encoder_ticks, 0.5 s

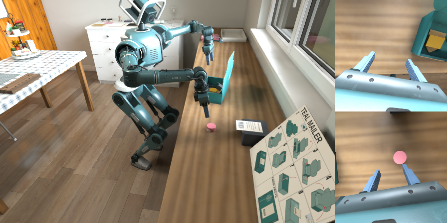R joints 94 59 -95 88 89 -75 11, 543 -346 93, 22 7 -97, 30 -95 0, 61. L joints 97 58 -88 117 89 -90 57, 433 233 141, 17 0 -99, -5 -100 -1, 86. Torso joints 278. Base. Camera 705 -1235 694, -32 76 -56, 93 37 -4
3119,2724,964,3052,3065,1189,2178,61,3152,2707,1046,3380,3056,1022,2691,86,278,0,0,2048

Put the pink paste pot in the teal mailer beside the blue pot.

3102,2697,973,2934,3089,1183,2055,61,3152,2707,1045,3380,3056,1022,2691,86,278,0,0,2048
